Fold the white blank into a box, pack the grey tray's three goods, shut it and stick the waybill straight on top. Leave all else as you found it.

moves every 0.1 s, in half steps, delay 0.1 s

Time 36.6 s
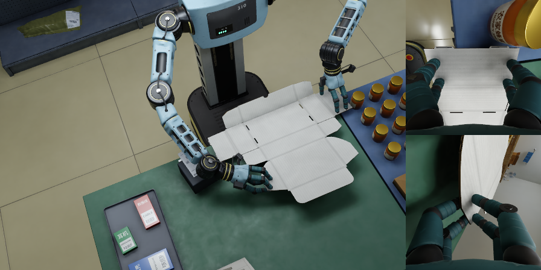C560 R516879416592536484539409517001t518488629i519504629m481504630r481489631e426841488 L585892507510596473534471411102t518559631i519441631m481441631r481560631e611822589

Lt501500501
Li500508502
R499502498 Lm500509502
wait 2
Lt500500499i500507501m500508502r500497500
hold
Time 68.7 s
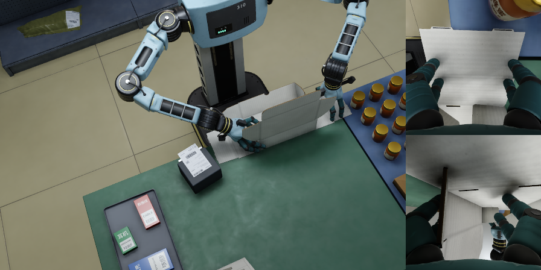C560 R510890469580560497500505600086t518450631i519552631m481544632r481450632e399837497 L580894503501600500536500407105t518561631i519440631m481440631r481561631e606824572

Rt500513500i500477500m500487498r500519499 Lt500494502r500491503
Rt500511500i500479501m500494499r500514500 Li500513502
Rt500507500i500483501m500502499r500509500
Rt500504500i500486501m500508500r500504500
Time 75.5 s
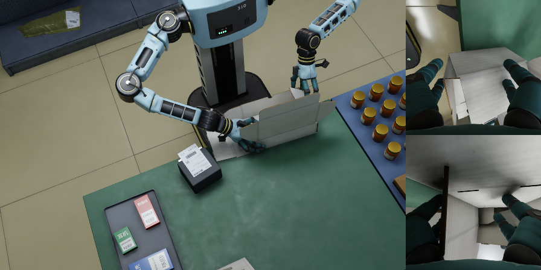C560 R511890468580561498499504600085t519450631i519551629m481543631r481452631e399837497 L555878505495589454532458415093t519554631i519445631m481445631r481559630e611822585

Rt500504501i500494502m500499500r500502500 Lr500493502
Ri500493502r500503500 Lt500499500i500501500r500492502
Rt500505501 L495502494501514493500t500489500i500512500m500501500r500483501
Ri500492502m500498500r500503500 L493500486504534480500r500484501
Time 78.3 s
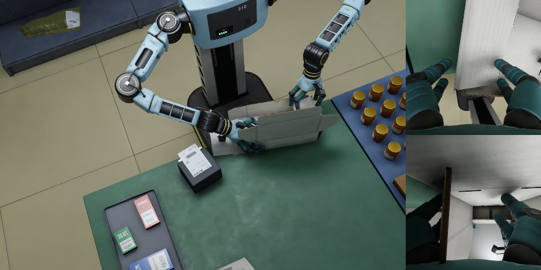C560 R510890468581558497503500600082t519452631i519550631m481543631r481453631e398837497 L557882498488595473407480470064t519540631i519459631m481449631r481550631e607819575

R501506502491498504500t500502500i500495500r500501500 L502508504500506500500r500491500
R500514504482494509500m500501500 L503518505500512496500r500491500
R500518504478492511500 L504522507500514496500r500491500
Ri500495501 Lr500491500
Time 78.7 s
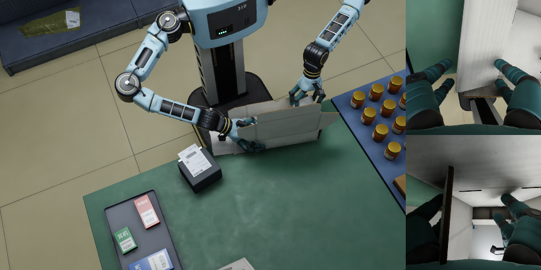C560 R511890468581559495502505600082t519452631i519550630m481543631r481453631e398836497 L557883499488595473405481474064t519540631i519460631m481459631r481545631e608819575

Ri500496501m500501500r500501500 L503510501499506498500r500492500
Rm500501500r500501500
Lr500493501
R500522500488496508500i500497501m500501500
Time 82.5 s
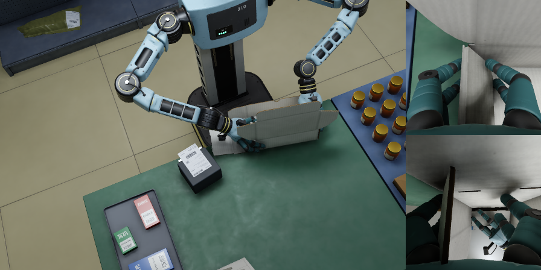C560 R510890469580560496501505600082t519451631i519549630m481544631r481451631e398837497 L562887473512564424401501486028t519525631i519480631m481481632r481541631e605828568

Lt500481492i500531483m500531483r500468491
Lt500488495i500529484m500530483r500481494
Lr500496499
Lr500505503
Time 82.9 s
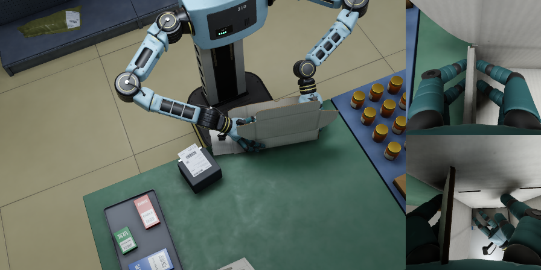C560 R510890469580560495501506600082t519451631i519549630m481544631r481451631e398837497 L563886473514565425401503483006t519510626i519487629m481487630r481513626e604828567

hold
Lt500497499i500523486m500525484r500496498
Lr500493497
L493508499t500499500i500521488m500523486r500495498
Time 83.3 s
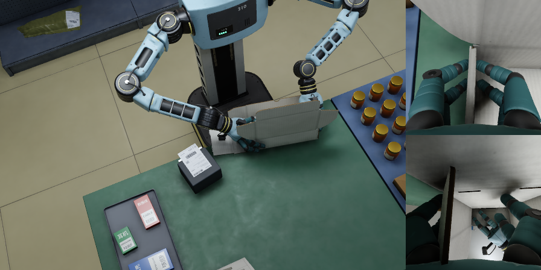C560 R510890469580560495502506600082t519451631i519549630m481544631r481452631e397837497 L563886473515565426401503483004t519509626i519489629m481489629r481514627e604828567

L493514499t500500501i500519489m500521488r500501501
L494520501t500501501i500518490m500520489r500503502
L494524501i500517491r500504502
L494528501t500498499i500515492m500516491
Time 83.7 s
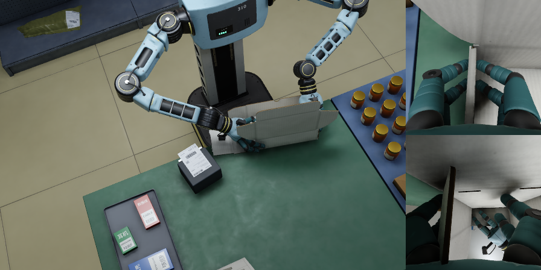C560 R510890469580560495502506600082t519451631i519549630m481544631r481452631e398837497 L563887473515566426401503483005t519511627i519489629m481489629r481511626e604828567

L495532503
L496532502m500516492r500502500
Lt500499499i500515493m500516492
hold
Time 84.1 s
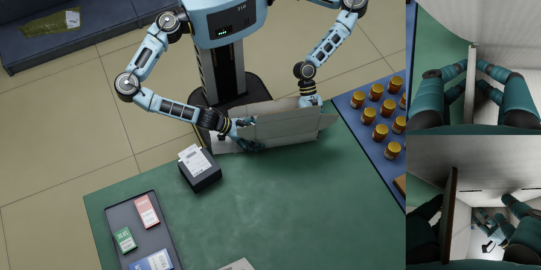C560 R510890469581559496502503600082t519452631i519551629m481544631r481452631e398837497 L563888472514567427401503484006t519511627i519489629m481488629r481514628e604828566

Lm500515492
hold
Li500514493
hold
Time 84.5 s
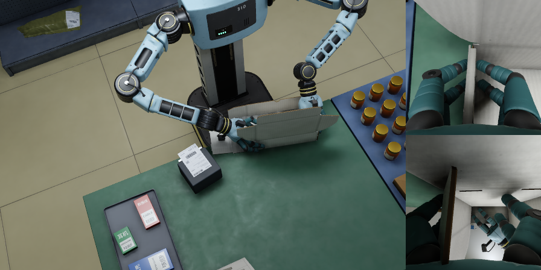C560 R510890469581559497502503600082t519452631i519551629m481544631r481453631e398837497 L563889472514568428401503484006t519511627i519489629m481489629r481515627e604828566

Lr500501500
R501516497t500501500i500497501 Lm500515493
R495508498t500501500i500499500 L497518504490506503500
R488500499479498512500t500499500i500501500m500501500r500499500 L497512504492504502500
R482492500479498512500t500496500i500504500m500504500r500496500 L498506501494504501500t500499500
R479484497479498512500t500494500i500505501m500507500r500493500 L501502502494502501500
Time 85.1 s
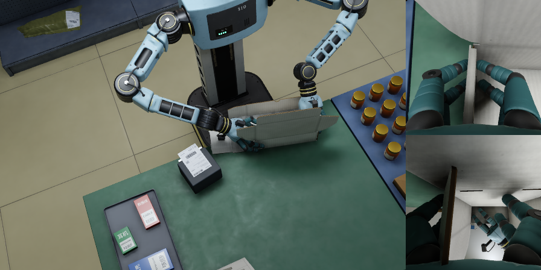C560 R510890469580559496503503600083t519452631i519552628m481545631r481453631e397837498 L563889472514569429401503484005t519511627i519490628m481489629r481516627e604828566

R481482494481494511500t500489500i500510502m500513500r500484499 L512500507496498500500
R486486489485490510500r500483498 L525500515496494500500m500512494
R491488487489486505500i500506502m500508499r500485498 L542500526496488500500t500489497i500516493m500516493r500494498
R497492484494484505500 L552500533496486500500i500515494
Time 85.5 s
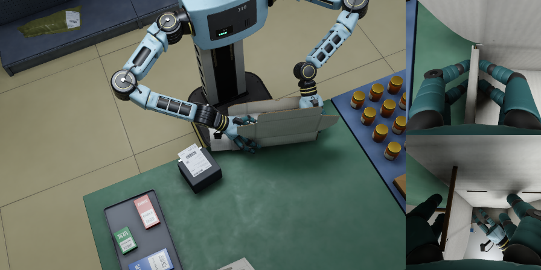C560 R506888469578563494501509600102t519442631i519561630m481555632r481442631e394835499 L564889473516569429402504482005t519514628i519493628m481492628r481516627e604828567

R495496480496480515500r500501500 L555500535496486502500
R489500477497478530500i500498501m500501500r500505501 L552500533496486502500r500496499
R479502470497478548500i500497501r500506501 L545502529498488501500
R471506468497478562500i500496501 L539502525498488501500e511498528
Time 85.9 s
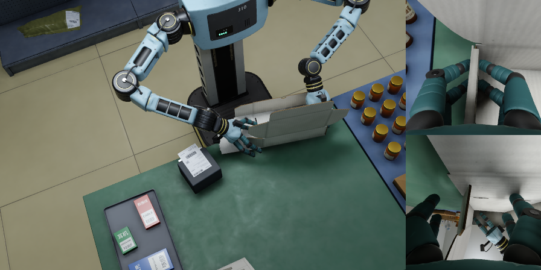C560 R505887465573568500490511599106t519441631i519563631m481558631r481437630e397834497 L573888478522568430404504474004t518513629i519493629m481493629r481514627e607828573

R465508464497478571500 L536502523498490501500e511494526
R465508466498480568500i500497500 L533502522498492501500
R477504476498486550500 L521502516498494501500
hold
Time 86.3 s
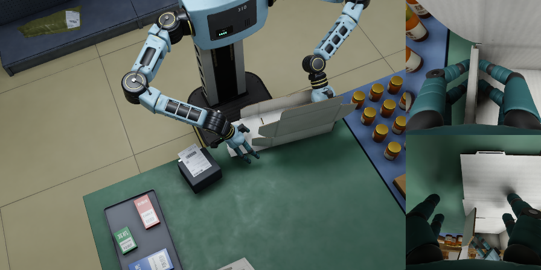C560 R499889459543590507474505596103t519441631i519560632m481559631r481440631e408829491 L579888482526568431405504468004t518513629i519493629m481493629r481514627e609827578

hold
hold
hold
hold
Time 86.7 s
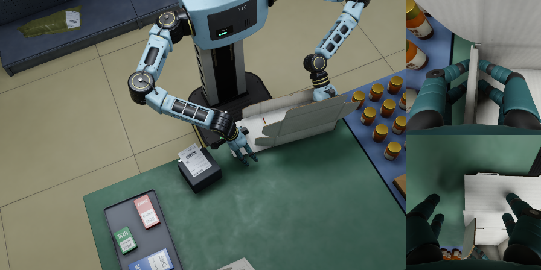C560 R498889458532594508470503595102t519441631i519559631m481559631r481440631e413827489 L580888483527568432406504466004t518513629i519493629m481493629r481515628e609827579

hold
R499500503
R497500504
Lt500488495i500516492m500514493
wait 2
L501500502t500492496i500511494m500510495r500498499
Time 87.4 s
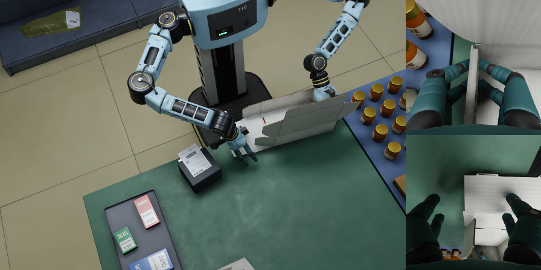C560 R497889458532594507470503595102t519441631i519559631m481559631r481440631e412827489 L580888483527568432406504466004t518513629i519493629m481493629r481515628e609827579

L501498502t500498499i500503499m500503499r500499500
L500496500t500501500i500499500m500499500r500501500
L499490503501502502500t500503500i500497500m500496500r500503500
L494466510518508509500t500505501i500493500m500494500r500506501
R498500501 L486434518536512518500t500511502i500483501m500484500r500509502
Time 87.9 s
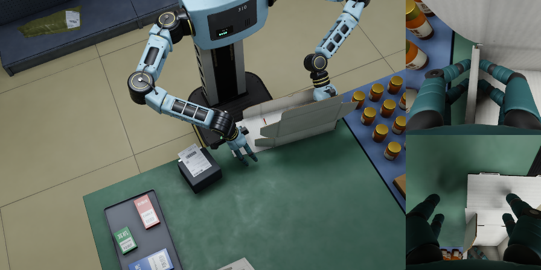C560 R497890458532594507470503595102t519441631i519558631m481559631r481440631e412827489 L580888483526569433406504467009t518516629i519491629m481490630r481516628e609827579

L482406522541512520500t500509502i500485501m500485501r500507502
L476392523539508516500i500489501m500489501r500505502
L461402517532506511500
L442424508527502509500
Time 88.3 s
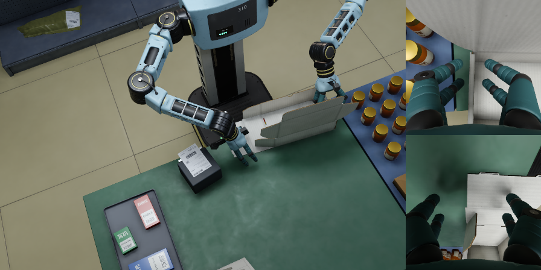C560 R497890458532594507470503595102t519441631i519558631m481559631r481440631e412827489 L577873487516584448404501472033t518525631i519476630m481476630r481524630e609819580

L420456499521502506500r500501501
L404488491515500504500e460472424
L409532487
L427564487
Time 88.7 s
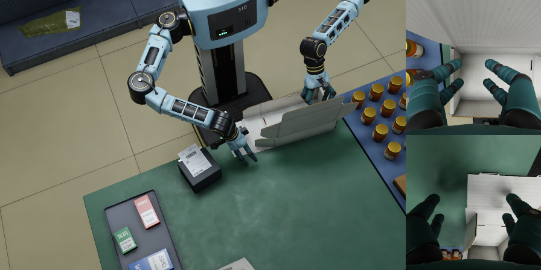C560 R497890458532594507470503595102t519441631i519558631m481559631r481440631e412827489 L564867486512590458404501473034t518525631i519475631m481475631r481525631e605814572

L454560493501500502500
hold
hold
hold
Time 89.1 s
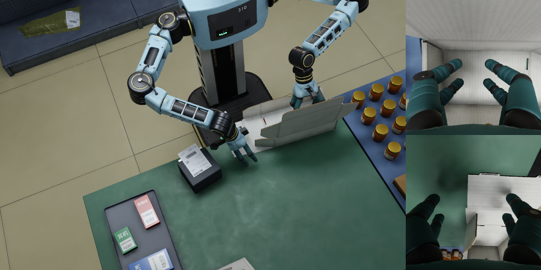C560 R497890458532594507470503595102t519441631i519558631m481559631r481440631e412827489 L557875485512590459404500473034t518525631i519475631m481475631r481525631e601815564

hold
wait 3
L499496503
hold
hold
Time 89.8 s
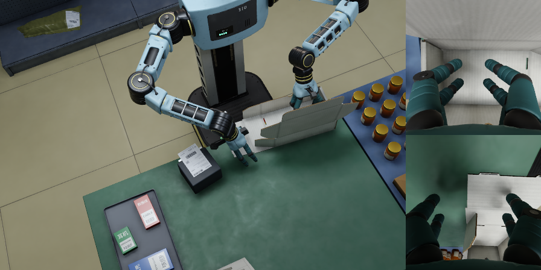C560 R497890458532594507470503595102t519441631i519558631m481559631r481440631e412827489 L557876485512590459404500473034t518525631i519475631m481475631r481525631e601815564

hold
R492500511503504501500t500506500i500496499m500495500r500506500 L498528505500502500500
R486502516506508499500 L496558506
R485502514t500506500i500496500m500495500 L496576506500502500500
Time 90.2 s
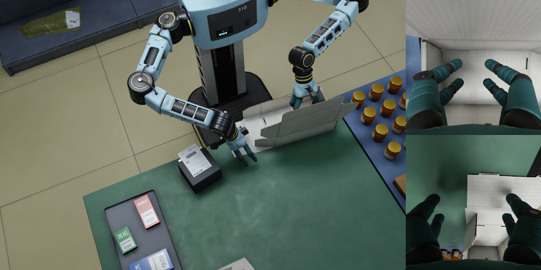C560 R497890458532594508471502596100t519442631i519558631m481558631r481441631e412827490 L557876485512590459404500473034t518525631i519475631m481475631r481525631e601815564

Rt500505500i500495500m500495500r500505500 L496574506500502500500
Rt500502500i500497500m500498500r500502500 L498560505
Rt500506501i500491501m500493501r500508501 L500548504
Rt500501500i500497500m500497500r500503500 L499538503
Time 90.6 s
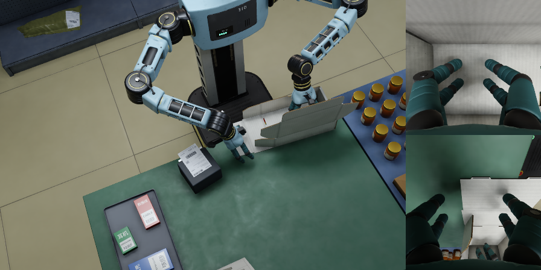C560 R495890460533594509474500596088t519449631i519553631m481552631r481447631e410828490 L556888485511590459403500474034t518525631i519475631m481475631r481525631e601821562

Rt500505501i500494501m500494501r500506501 L499534503
Rt500499500i500501500m500500499r500499500 L501528502
Lm500500501r500502501
hold
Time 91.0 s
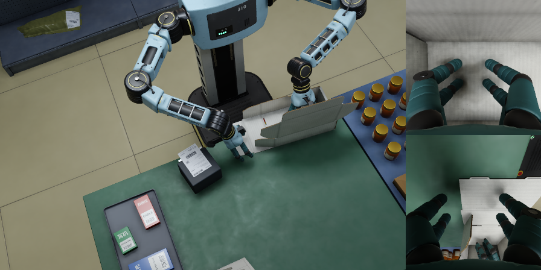C560 R495890460533594509474500596079t519452632i519548632m481548632r481452632e410828490 L556891485511590458403500474034t518525631i519475631m481474630r481524630e601822562

hold
Lm500500502r500503502
hold
Lr500503503
Lm500500503r500504503
R504498498
hold
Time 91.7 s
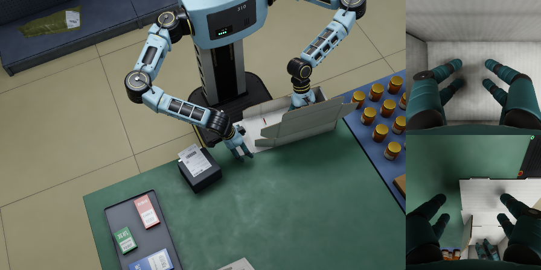C560 R495890460533594509474500596083t519450631i519549632m481549631r481450632e410828490 L556891485511590459403500474034t518525631i519475631m481474631r481524630e601823561

Lm500500502
Lr500505502
Lr500505503
hold
Lr500506503
L504526503
L504524503
L503522501r500507502
hold
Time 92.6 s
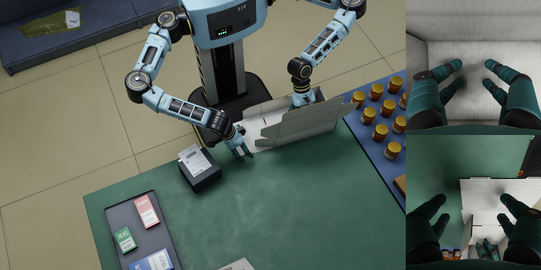C560 R495890460533594509474500596083t519450631i519549632m481549631r481450632e410828490 L556891485511590459403500474034t518525631i519475631m481475631r481524631e601822562

R502500499 L501522502
Lr500507502
hold
Lm500498502
R505502502 Lm500498501
R530506512e522494491 Lr500508501
R554510525 Lr500508502
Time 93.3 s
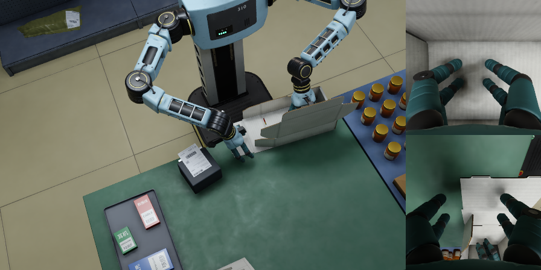C560 R496890460533594509474500596083t519450631i519549632m481549631r481450632e410828490 L556891485511590459403500474034t518525631i519475631m481475631r481524631e601822562

R553510545
R536508565
R525504579 Lr500509502
R529502582
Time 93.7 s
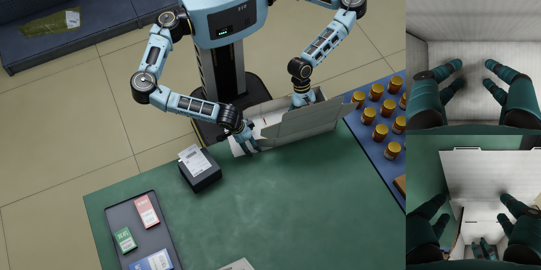C560 R503892468533594509474500596083t519450631i519549632m481549631r481450632e415827489 L556891485511590459403500474034t518525631i519475631m481475631r481525631e601822561

R551500568
R567500550 Lm500497501
R561500533 Lr500510502
R537500520r500501500
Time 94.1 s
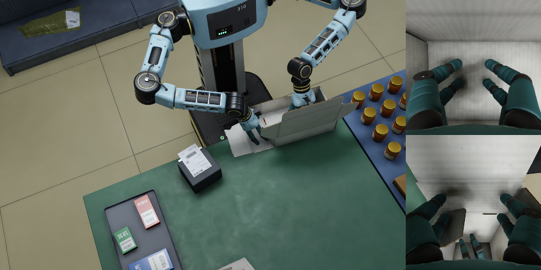C560 R511892479533594509474500597083t519450631i519549632m481549631r481450631e418827488 L556891485511590459403500474034t518525631i519475631m481475631r481524631e601822562

R490500512
R446500504
R417500498 Lr500510502
R405502497
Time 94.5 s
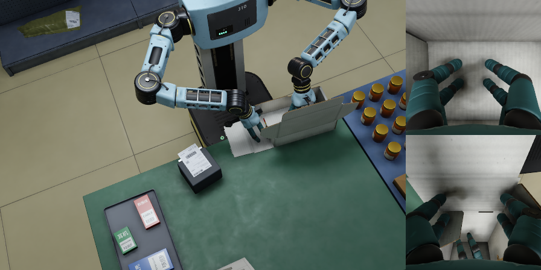C560 R509891481533594509474500597083t519450631i519549632m481549631r481450631e418827488 L556891485511590459403500474034t518525631i519475631m481475631r481525631e601822562

R404502496e416496532 Lm500496502
R413502500m500501501
R452500517 Lr500511502
R496502533
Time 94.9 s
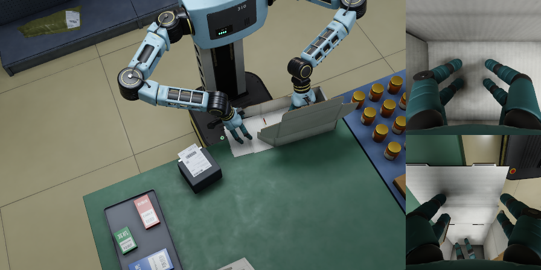C560 R493891480533594508474501597083t519450631i519549631m481550631r481450631e404826493 L556891485511590459403500474034t518525631i519475631m481475631r481525631e601822562

R535500521
R553500494
R554500460
R547500441 Lm500495501r500511502
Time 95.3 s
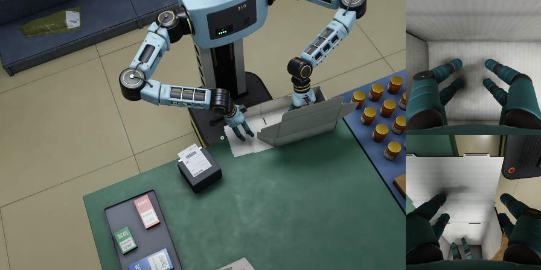C560 R498891482533594509474500596083t519450631i519549631m481551632r481450631e405826492 L556891485511590459403500474034t518525631i519475631m481476631r481525631e601822561

R531500449
Rm500498500
Lm500495502r500512503
Rm500496500
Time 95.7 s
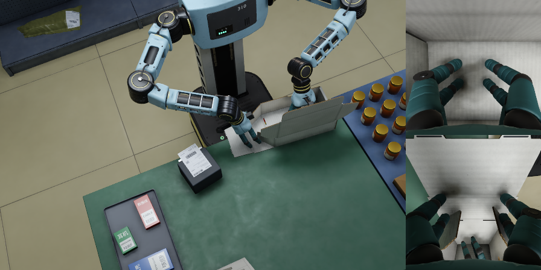C560 R503891475533594509473500596083t519450631i519549631m481553631r481450631e412827489 L556891485511590459403500474034t518525631i519475631m481475631r481525631e601822561

Lm500494502
Rm500495500
hold
Lm500494502r500513502
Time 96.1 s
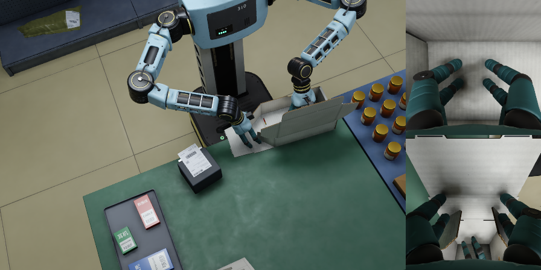C560 R503891475533594509473500596083t519450631i519549631m481551631r481450631e412827489 L556891485511590459403500474034t518525631i519475631m481475631r481525631e601822562

R501502497m500496500
hold
hold
Lr500514502
